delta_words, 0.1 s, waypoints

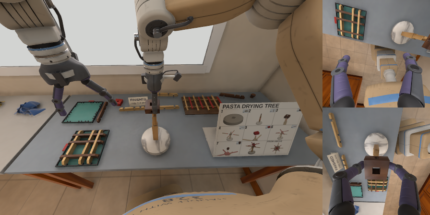R -23 302 312, -1 100 1, 2 1 -100, 51, tips 0 -33 145, 0 34 146. L -227 241 237, 0 100 0, 96 0 29, 126, tips 0 75 146, 0 -74 147. Base. Camera 614, 0 72 70, 100 0 0

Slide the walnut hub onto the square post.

R right 1 down 13 away 1 tipright 1 close 14t500536486i500449475 L right 0 tipaway 0
